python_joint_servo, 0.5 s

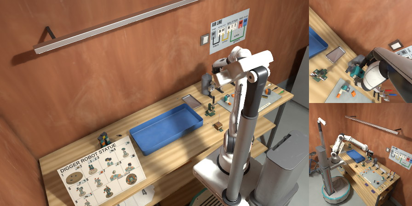R joints 49 18 99 28 44 -90, 545 -422 262, 1 -16 -99, 100 0 1, 22, tips 22 38 176, 23 99 178, 9 63 90, -14 61 80, -32 60 73. Torso joints 557. Base. Camera -339 650 1251, 66 -37 -65, -58 -81 -12
arm.servo_j([0.858, 0.314, 1.723, 0.480, 0.759, -1.566])
arm.gripper.move(0.022)
arm.move_thumb(0.022, 0.038, 0.176)
arm.move_index(0.023, 0.099, 0.178)
arm.move_middle(0.009, 0.063, 0.090)
arm.move_ring(-0.014, 0.061, 0.080)
arm.move_little(-0.032, 0.060, 0.073)
torso.move(0.557)
base.move(0.000, 0.000, 0.000)

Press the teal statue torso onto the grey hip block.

arm.servo_j([0.587, 0.105, 1.914, 0.366, 0.668, -1.253])
arm.gripper.move(0.008)
arm.move_thumb(0.024, 0.066, 0.168)
arm.move_index(0.025, 0.071, 0.170)
arm.move_little(-0.031, 0.060, 0.073)
